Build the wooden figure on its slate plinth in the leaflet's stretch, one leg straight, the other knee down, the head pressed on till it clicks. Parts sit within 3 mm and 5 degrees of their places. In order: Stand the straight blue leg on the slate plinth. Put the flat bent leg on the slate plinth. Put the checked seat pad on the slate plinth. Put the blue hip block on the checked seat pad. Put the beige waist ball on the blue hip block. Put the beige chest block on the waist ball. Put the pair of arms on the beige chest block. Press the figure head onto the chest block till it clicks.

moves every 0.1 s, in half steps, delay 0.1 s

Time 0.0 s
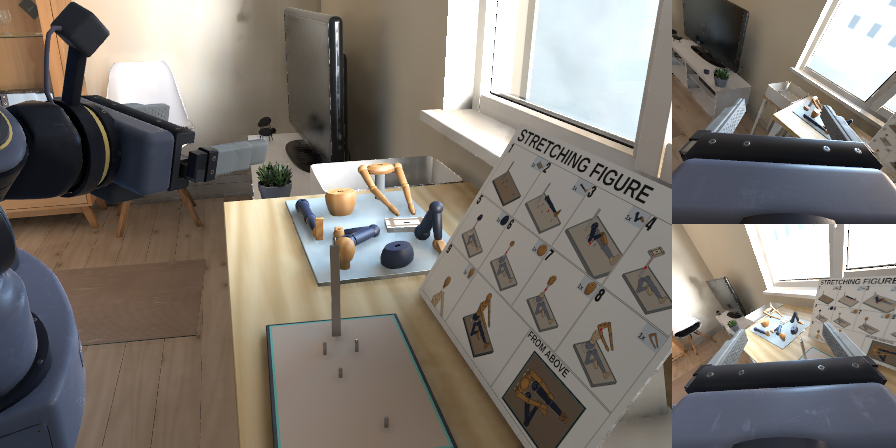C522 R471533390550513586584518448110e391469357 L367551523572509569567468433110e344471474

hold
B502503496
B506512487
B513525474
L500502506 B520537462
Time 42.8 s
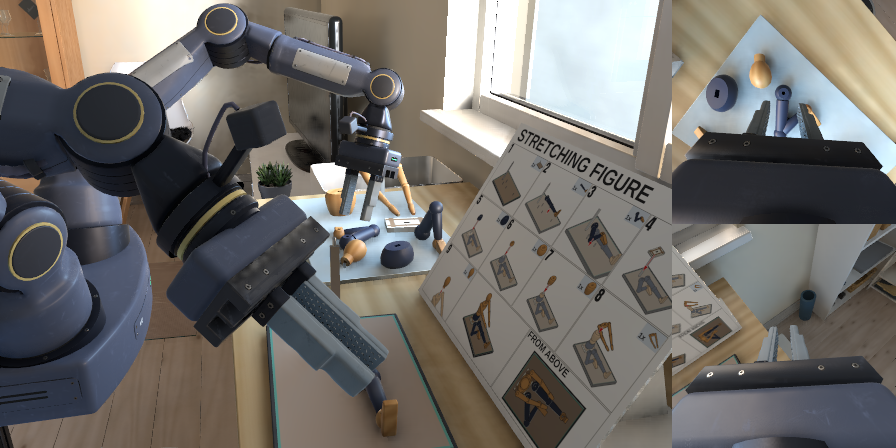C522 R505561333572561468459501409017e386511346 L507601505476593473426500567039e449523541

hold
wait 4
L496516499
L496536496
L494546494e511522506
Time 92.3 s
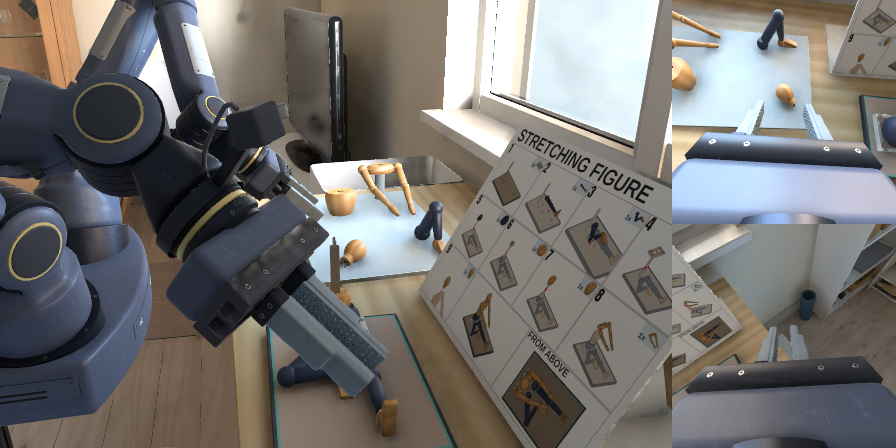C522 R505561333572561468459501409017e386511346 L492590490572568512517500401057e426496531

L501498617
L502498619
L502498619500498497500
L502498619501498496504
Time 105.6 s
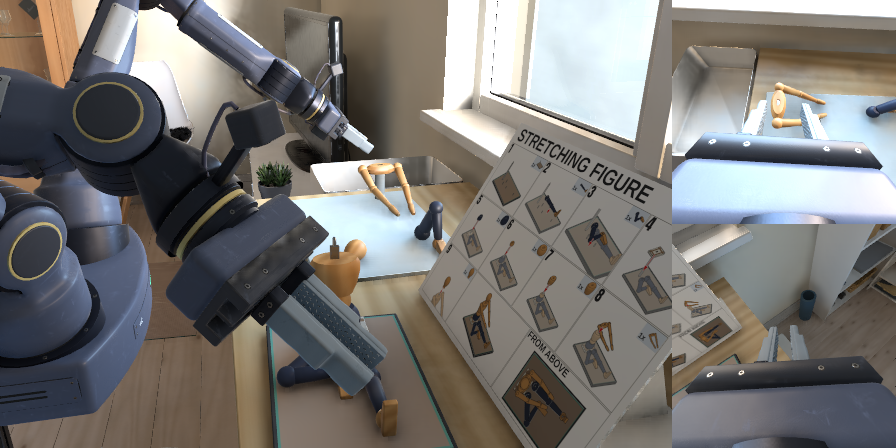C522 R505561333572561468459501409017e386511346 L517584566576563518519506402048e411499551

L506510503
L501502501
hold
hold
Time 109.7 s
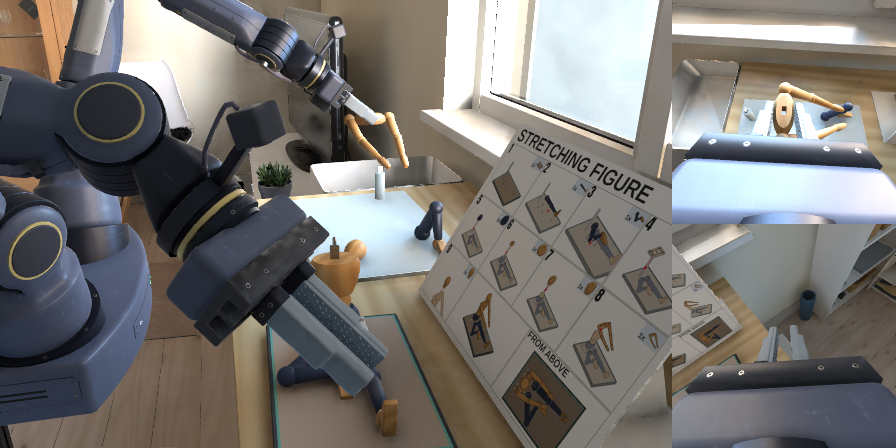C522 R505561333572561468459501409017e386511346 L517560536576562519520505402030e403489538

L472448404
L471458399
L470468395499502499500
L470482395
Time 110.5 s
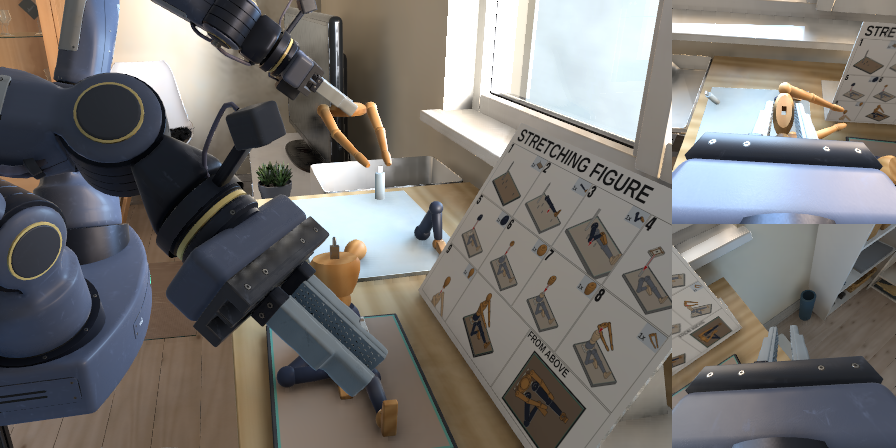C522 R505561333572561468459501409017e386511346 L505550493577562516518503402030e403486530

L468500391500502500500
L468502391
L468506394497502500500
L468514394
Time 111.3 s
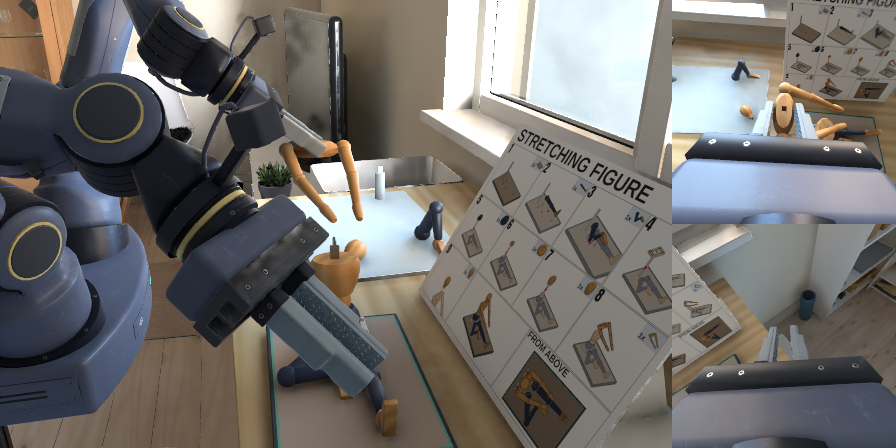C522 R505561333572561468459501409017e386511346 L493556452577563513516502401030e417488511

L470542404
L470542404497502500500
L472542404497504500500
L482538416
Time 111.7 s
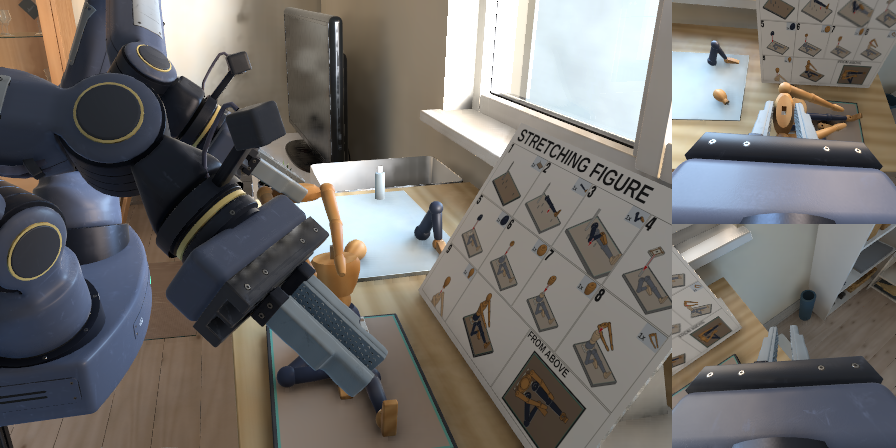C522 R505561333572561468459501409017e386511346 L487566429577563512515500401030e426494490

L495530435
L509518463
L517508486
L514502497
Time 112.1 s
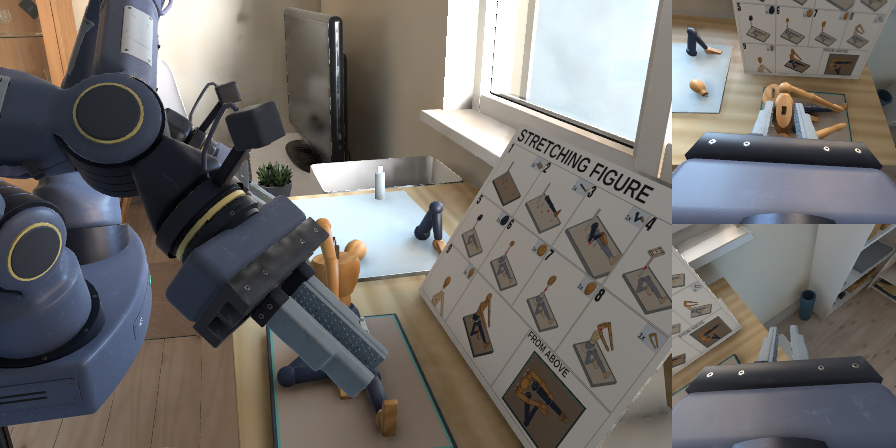C522 R505561333572561468459501409017e386511346 L488571419577563511514500401030e429498481

hold
hold
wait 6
L499498504
hold
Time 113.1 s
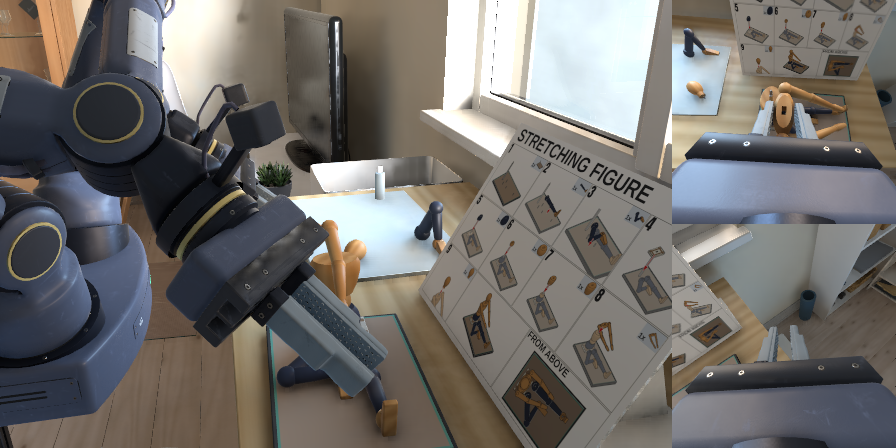C522 R505561333572561468459501409017e386511346 L489571419577563511514500401030e429498481

hold
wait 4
L513500513
L532502524500500497500
L549504536
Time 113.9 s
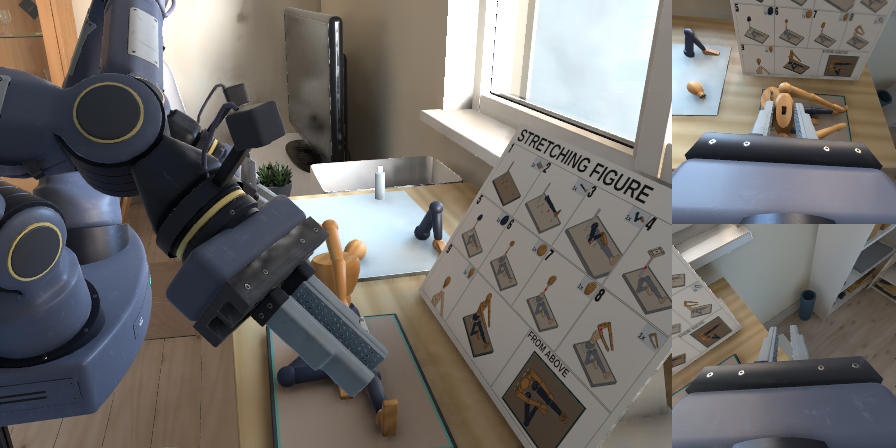C522 R505561333572561468459501409017e386511346 L491571421577563511514500401030e430499483

L549506536500500497500
L535512527
L517520514
L503524503
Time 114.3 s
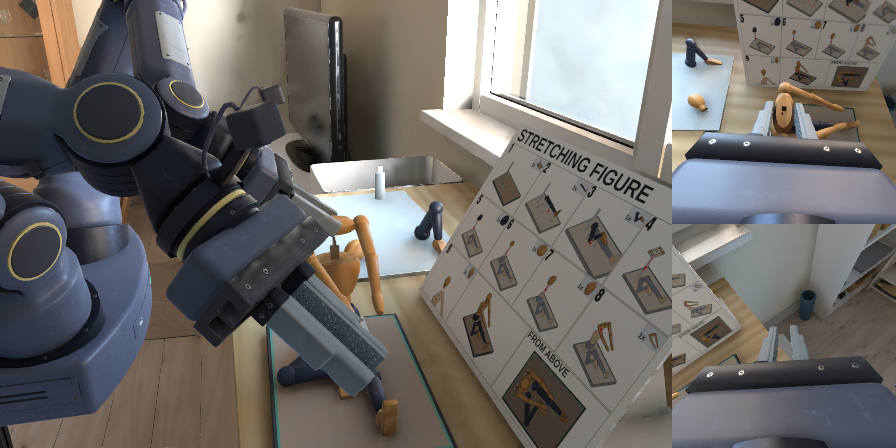C522 R505561333572561468459501409017e386511346 L500573427578561511514500401030e433500485

L499524501
L497522503
L499520501
L499520501
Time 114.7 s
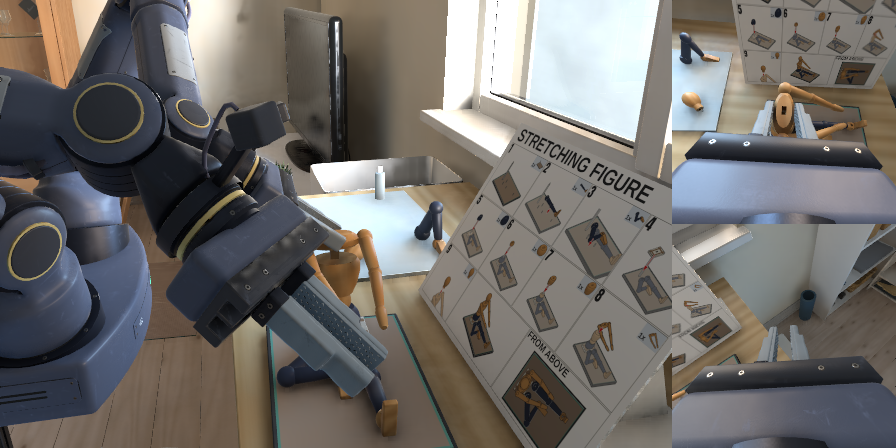C522 R505561333572561468459501409017e386511346 L500578427578561511514500401030e434501484

L499518501
L497510503
hold
hold
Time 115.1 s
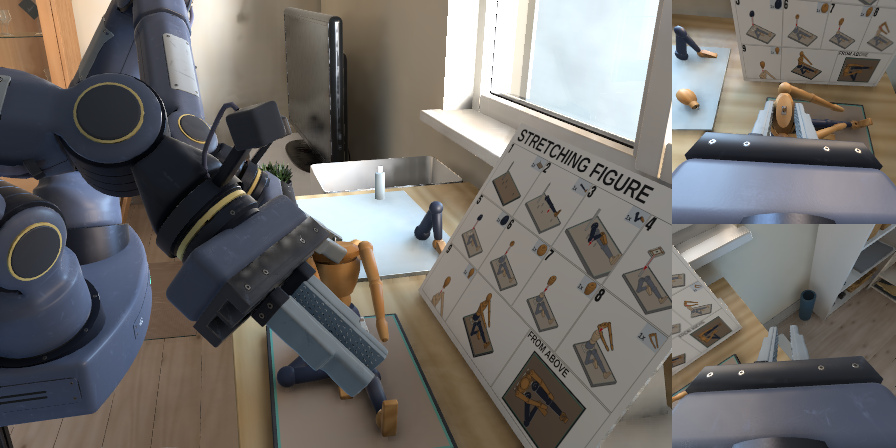C522 R505561333572561468459501409017e386511346 L500582427578561511514500401030e435502483

hold
L497498500500500500512
hold
hold
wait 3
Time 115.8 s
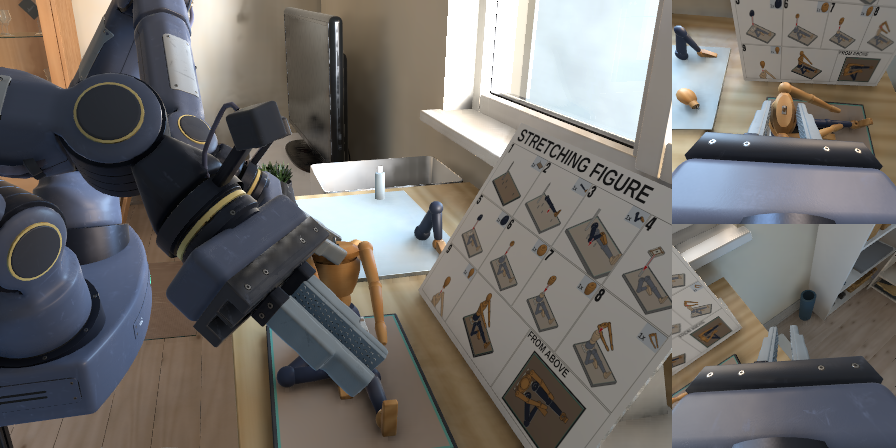C522 R505561333572561468459501409017e386511346 L500582427578561511514500401042e435502483

hold
L499496501
hold
hold
hold
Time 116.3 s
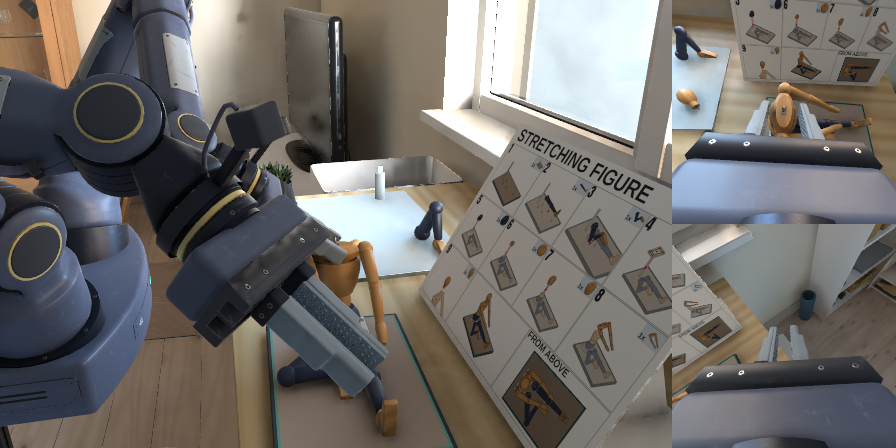C522 R505561333572561468459501409017e386511346 L500581427578561511514500401042e435502483

L482486501
L465472501
L446460508499496504500
L440460519497490511503
L452480542496482521500
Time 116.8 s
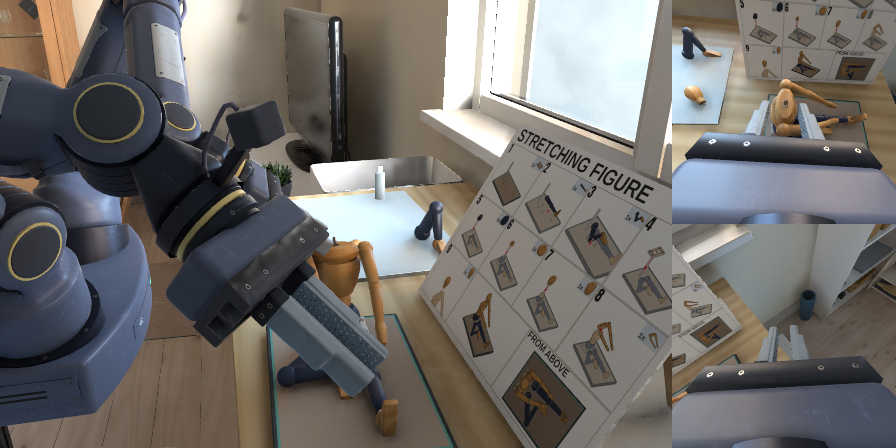C522 R505561333572561468459501409017e386511346 L495577427578562512515500401042e432499485

L476506561496478527500
L491522573493476530500
L494524573491474531500
L492524572488474531500
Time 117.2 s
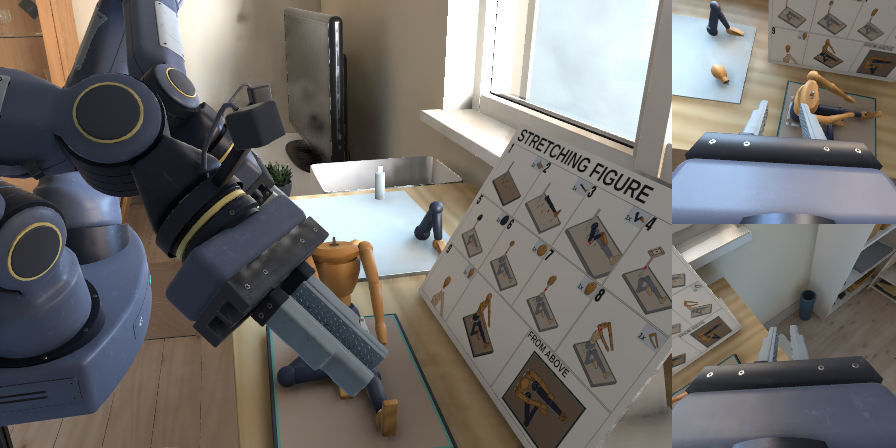C522 R505561333572561468459501409017e386511346 L488576437564574519528500404045e430496493

L494522568488476528500
L498522566488476528500
L502520565486474528504
L508522562484474527500
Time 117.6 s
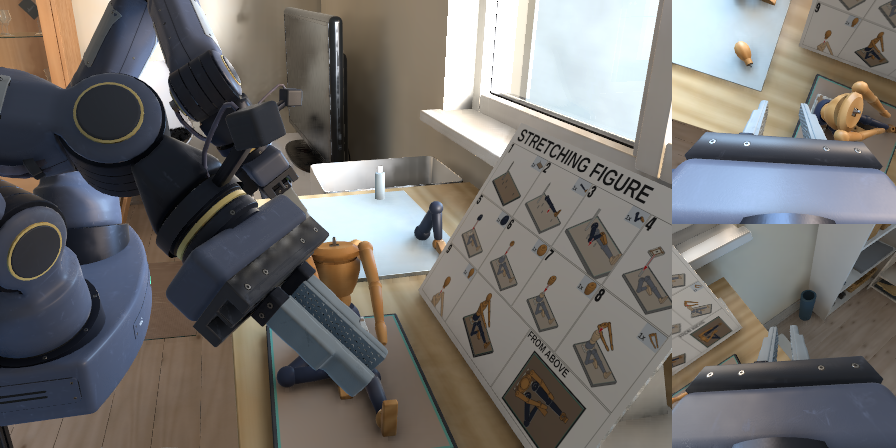C522 R505561333572561468459501409017e386511346 L487581451544587522544500410045e433496504

L510522558484476527505
L514520557483476525500
L518520555481476524506
L524518552480476522500
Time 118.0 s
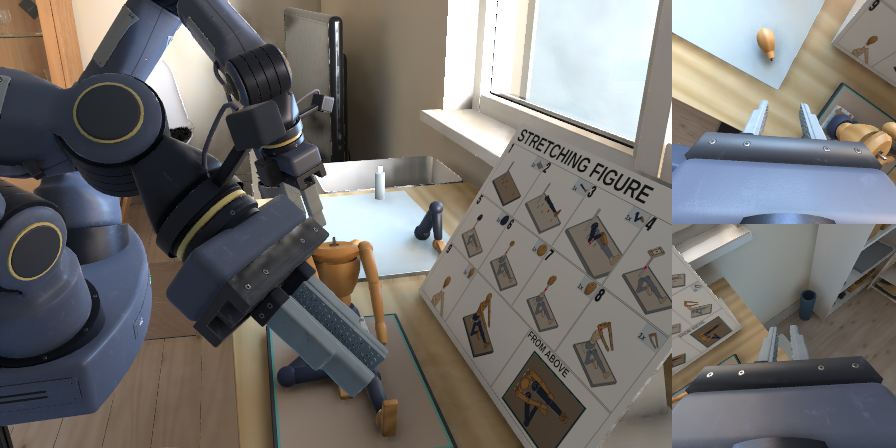C522 R505561333572561468459501409017e386511346 L490586464522596517560500420045e436499514

L528520554479474524507
L531518551477476522500
L534520548479476521500
L535520547477476520500
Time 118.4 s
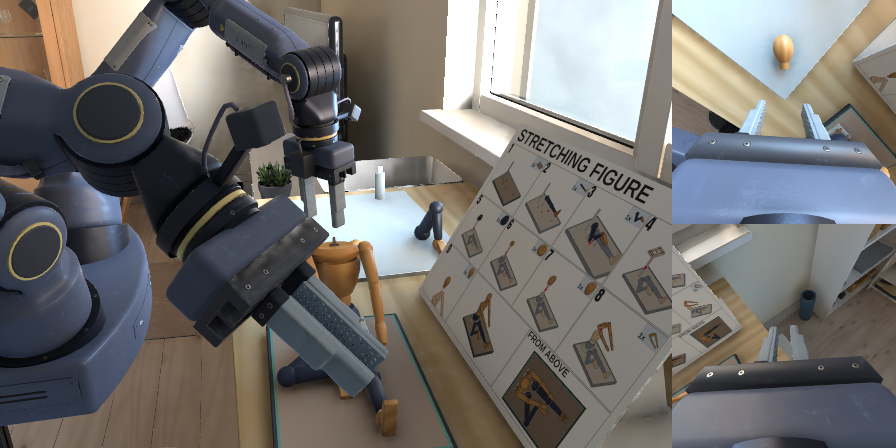C522 R505561333572561468459501409017e386511346 L495590474504600504573500432052e441505524

L536524548476476518500
L532530547480480514503
L528536543484484510500e524548538
L521534533491490506500e520544534
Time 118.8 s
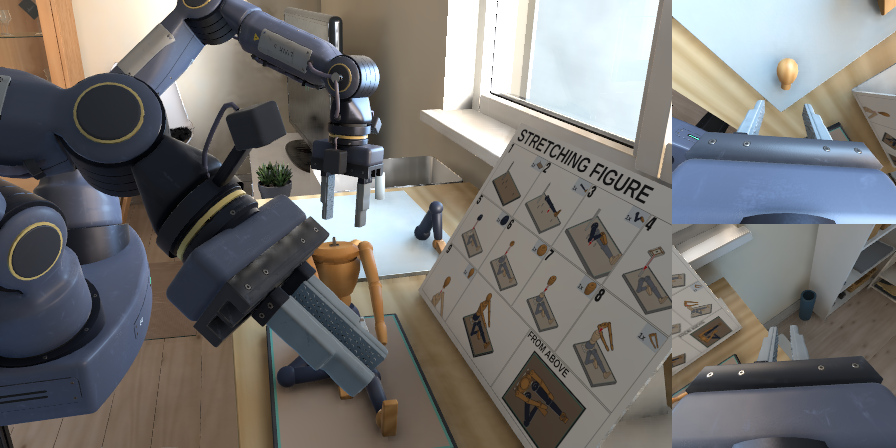C522 R505561333572561468459501409017e386511346 L504596485491599487584500446055e447515534

L511524520e514532523
L503512509e507516510
Le501504501
hold
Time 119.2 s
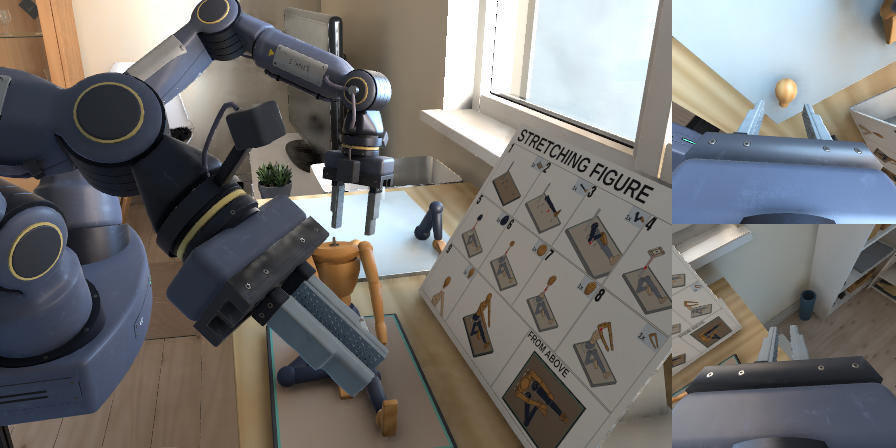C522 R505561333572561468459501409017e386511346 L506601488490598484585500448055e448520537

hold
hold
L500518503499504501500
L503536503499506501500
L504548504
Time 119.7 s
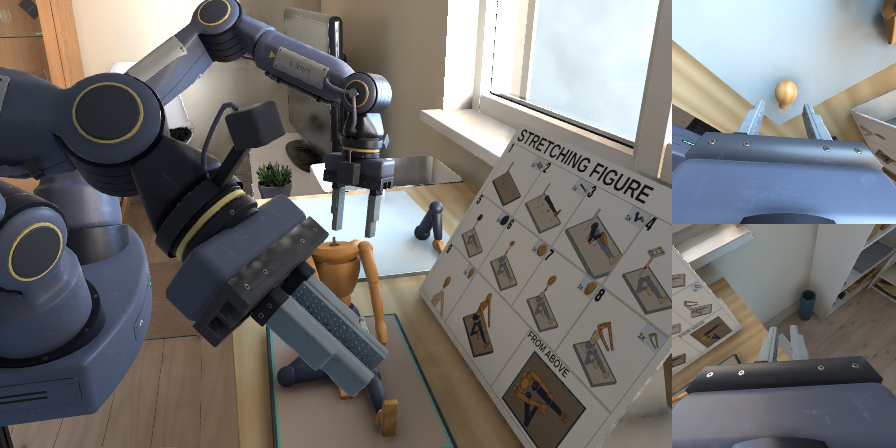C522 R505561333572561468459501409017e386511346 L506604488489598484584501446055e450522537

L504544504500502497500
L501536504500502497500
L500526506
L499514504
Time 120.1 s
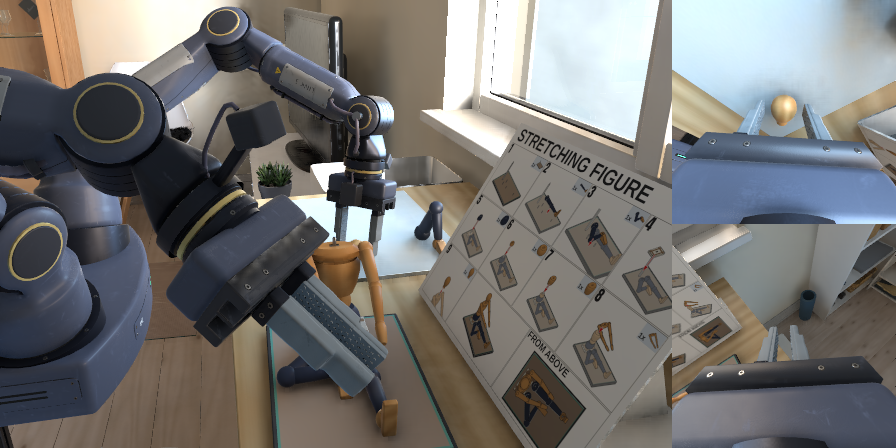C522 R505561333572561468459501409017e386511346 L507612489489598484583500445055e452525537

hold
L499498501500500500500
L499498501500500500473
hold
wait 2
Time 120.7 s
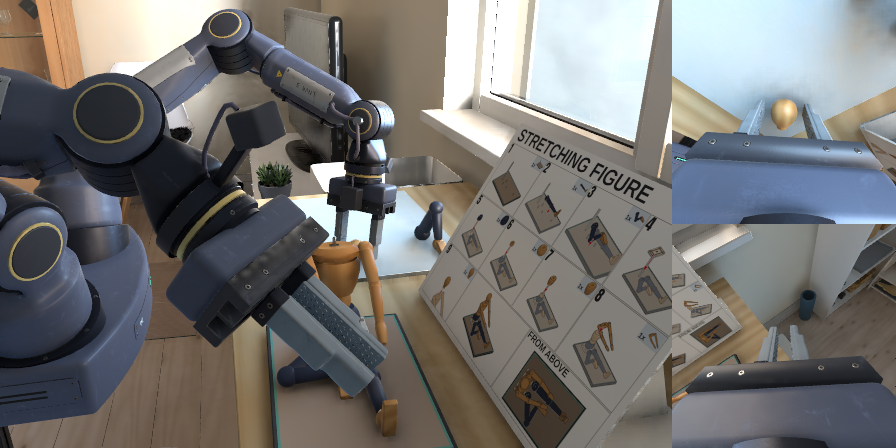C522 R505561333572561468459501409017e386511346 L507613489489598484583500445055e452526537

hold
hold
hold
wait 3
L497478500
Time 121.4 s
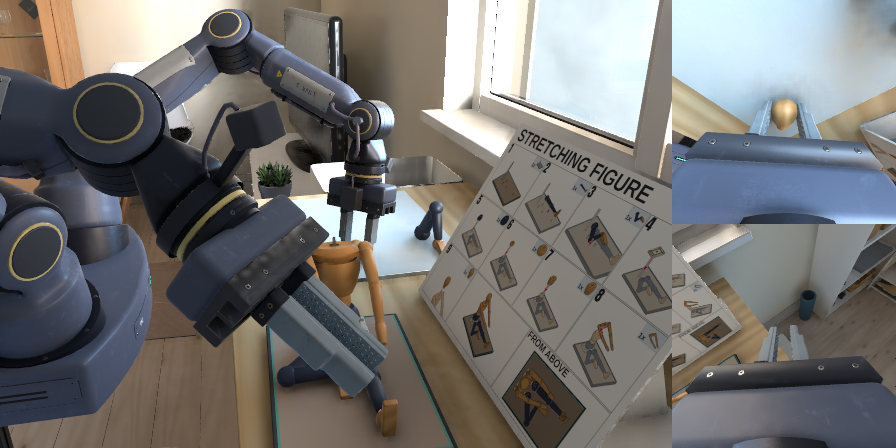C522 R505561333572561468459501409017e386511346 L507613489489598484583500445036e452526537

L497458497501502499500
L490446484510510493500
L480452469517518489500
L475458457521524482500
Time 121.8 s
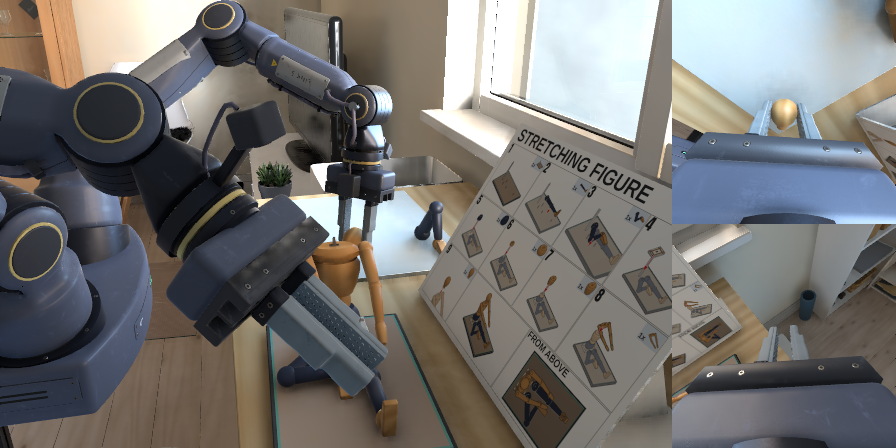C522 R505561333572561468459501409017e386511346 L506605487492599489581500441036e450522536

L475466457521524482500
L473470456521524479500
L475472457521524479500
L475470457520524478500
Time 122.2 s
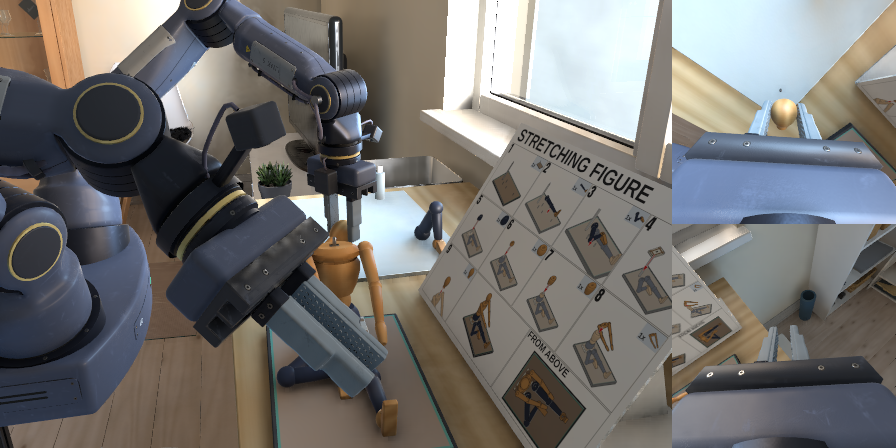C522 R505561333572561468459501409017e386511346 L501599478505600505570500428036e447513527

L476468453519524476500
L476468453517524477500
L476468453517524475500
L478468455516524473500
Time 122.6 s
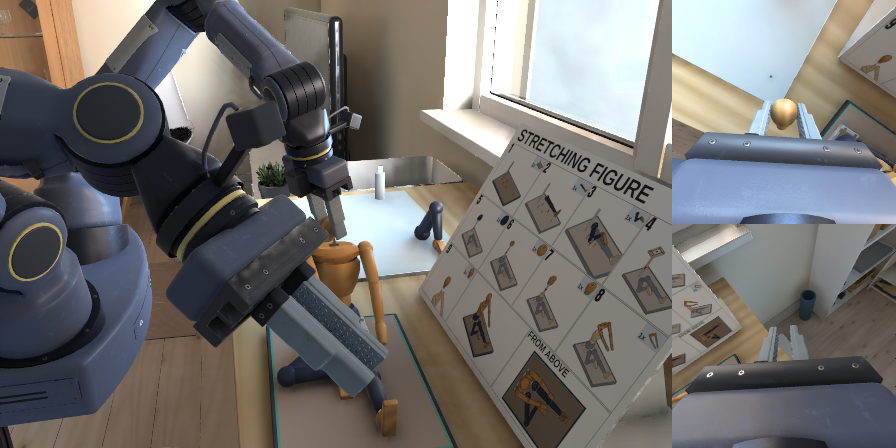C522 R505561333572561468459501409017e386511346 L497592468522596515556500417036e442505519

L476468453514526475500
L478468452513524476500
L476468450513524473500
L476466450512524472500
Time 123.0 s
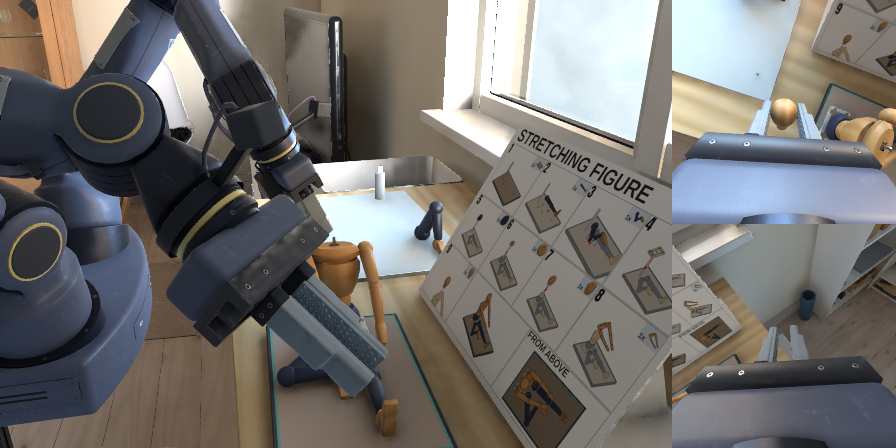C522 R505561333572561468459501409017e386511346 L493586458542588519541500409036e437500511

L476466450509524472500
L476468450507524470500
L476468448507526470500
L475466446507526470500
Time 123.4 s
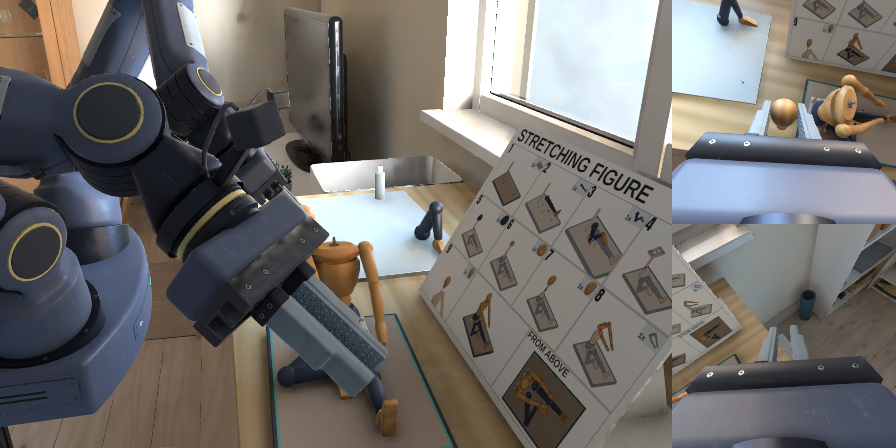C522 R505561333572561468459501409017e386511346 L488579446565575515522500403036e430495502

L475464446504524470500
L476464448503524469500
L475464446502524470500
L476464448502524470500
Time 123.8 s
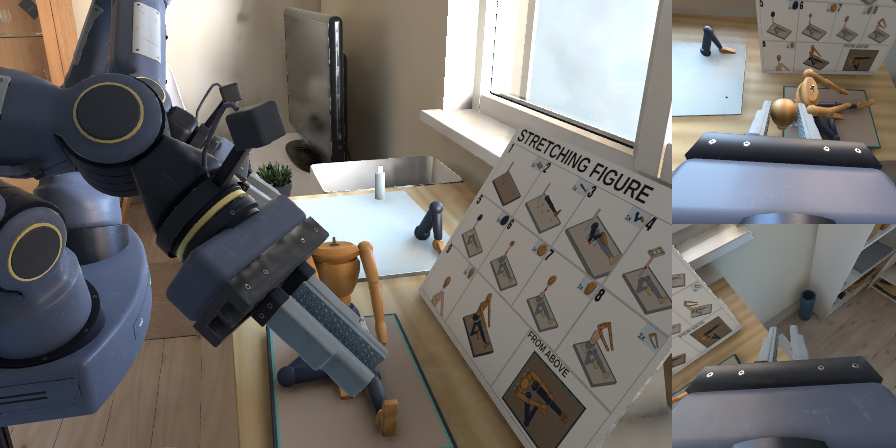C522 R505561333572561468459501409017e386511346 L484573436579561506507500400036e427493497

L479466448500524472500
L486470452497522475500
L495476460497518480500
L509484475499510487500
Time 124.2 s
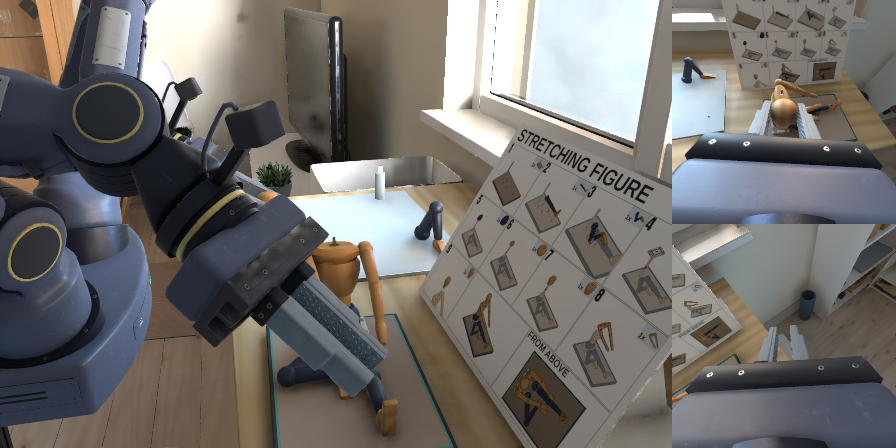C522 R505561333572561468459501409017e386511346 L480566426589545492491500400036e423492492

L516492487500506492500
L513496496
hold
hold
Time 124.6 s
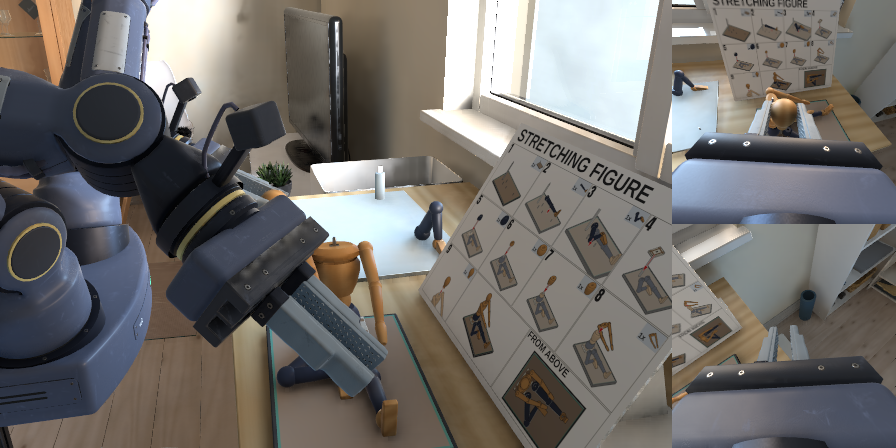C522 R505561333572561468459501409017e386511346 L483565423591541489487500401036e424493491

L499498501
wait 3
L518500504
L540502509
L562504515
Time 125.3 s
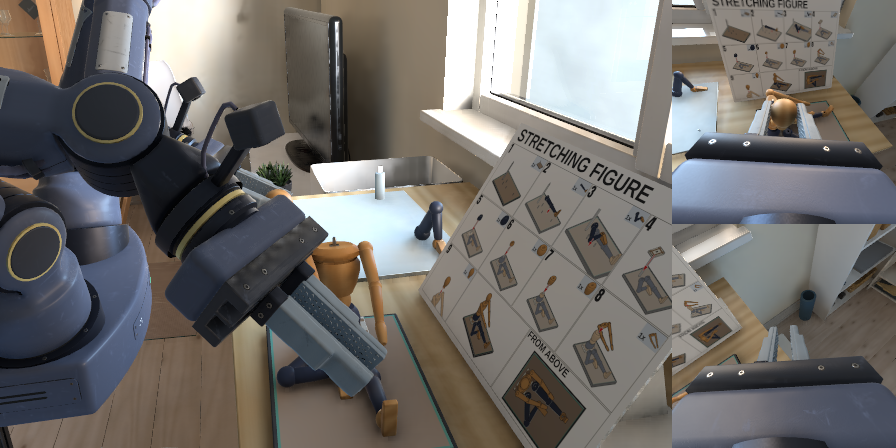C522 R505561333572561468459501409017e386511346 L487565423591541489488500401036e425493491

L571504515499498499500
L565508515
L548512512
L527514507
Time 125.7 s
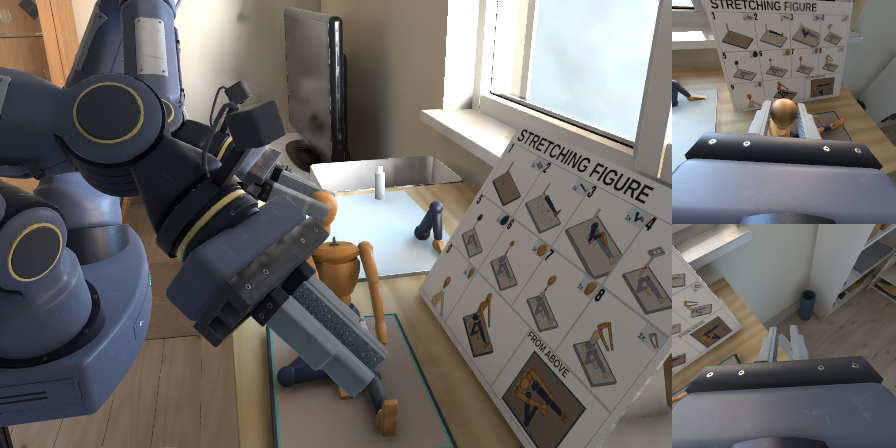C522 R505561333572561468459501409017e386511346 L499567426591540490489500401036e429496492

L508518503
L499518501
L496514501
L499514501
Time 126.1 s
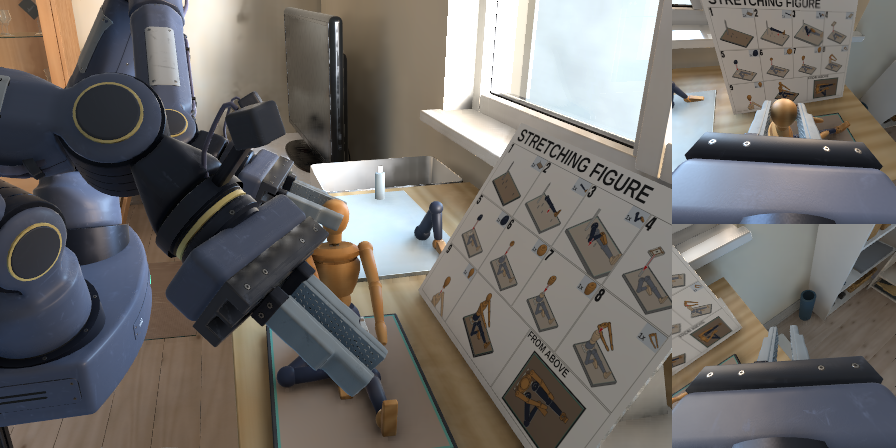C522 R505561333572561468459501409017e386511346 L501570426591540489489500401036e432498492

L499518501
L499518501
L499516501
L499514501
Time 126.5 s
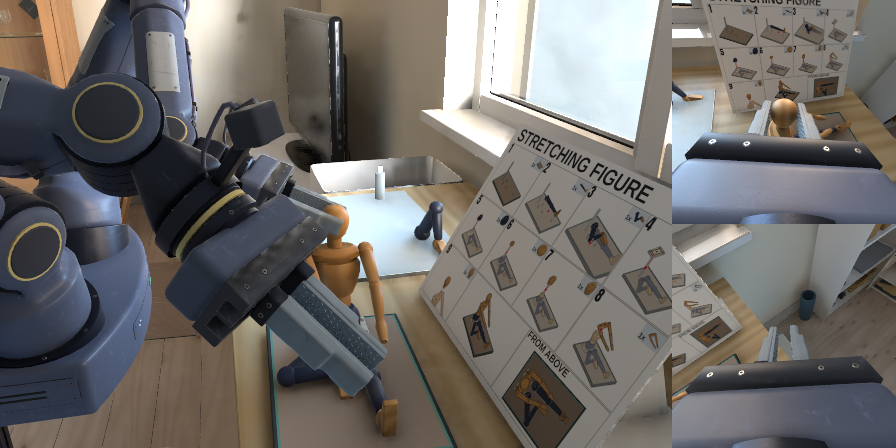C522 R505561333572561468459501409017e386511346 L501571426592539489489500401036e433498491

hold
hold
L499510501499500504514
L499506501
L499504501
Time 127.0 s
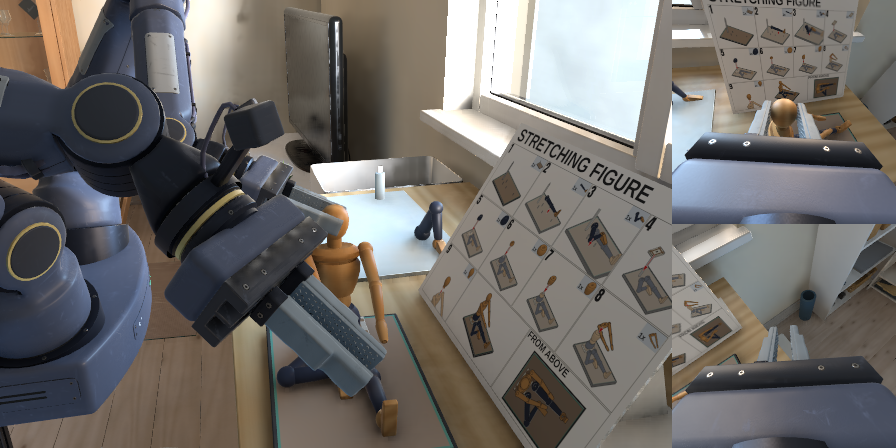C522 R505561333572561468459501409017e386511346 L501571426592539489489500401036e433498491

L499500501
hold
hold
hold
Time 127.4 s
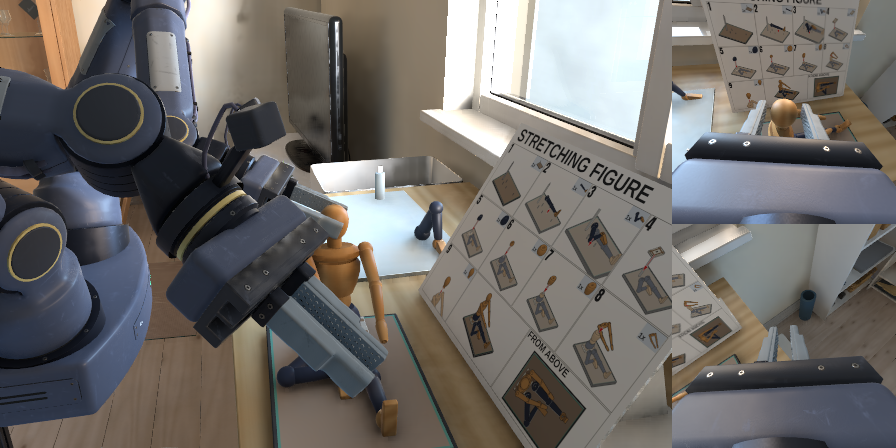C522 R505561333572561468459501409017e386511346 L502572426591540489489499401050e433498491

hold
hold
L483484503
L466466505500500500504
L442448507
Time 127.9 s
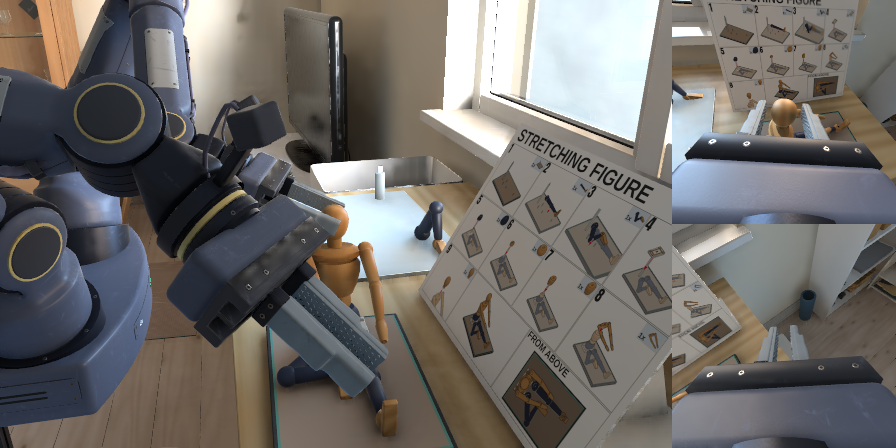C522 R505561333572561468459501409017e386511346 L500570426591540489489499401050e432498492

L424438511500500500517
L408442512
L404452513500500500510
L408462512
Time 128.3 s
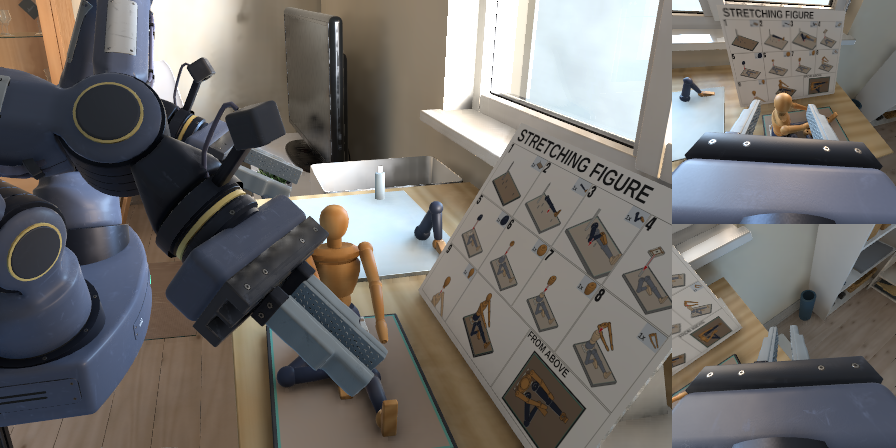C522 R505561333572561468459501409017e386511346 L484559428591540489488499401074e422491497

L424470511500500500504
L446480508
L465486507
hold
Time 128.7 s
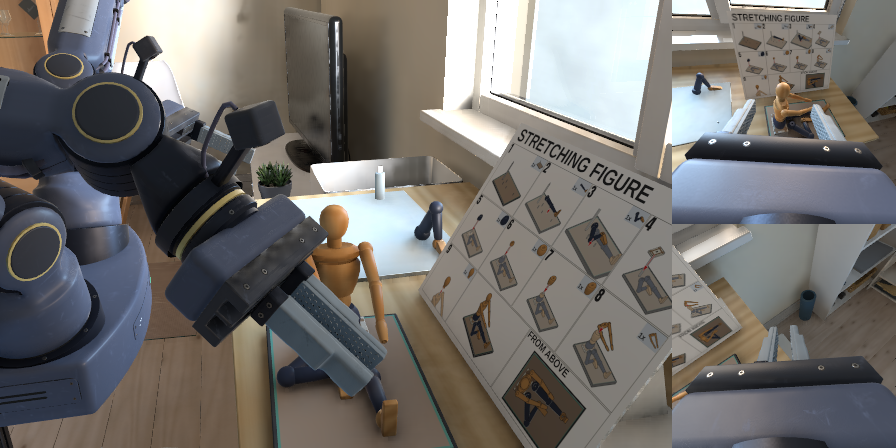C522 R505561333572561468459501409017e386511346 L470553430591540489488499401081e413486501

L494498503
L499500501
hold
hold
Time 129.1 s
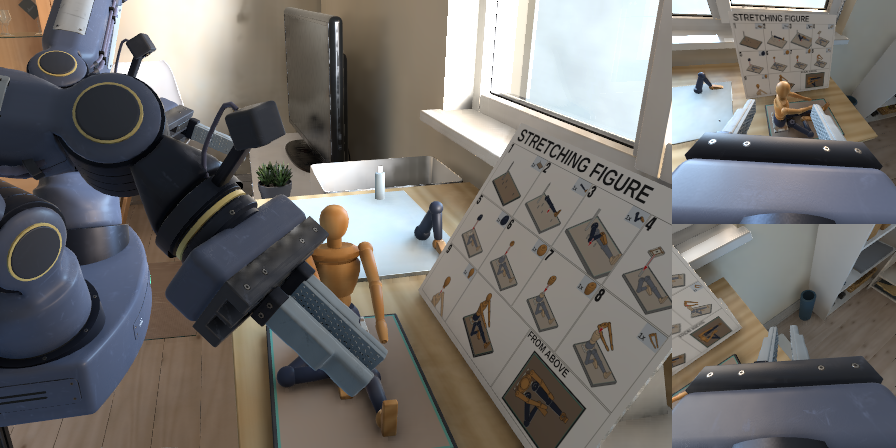C522 R505561333572561468459501409017e386511346 L469553430591540489488499401081e412486502

hold
hold
hold
hold
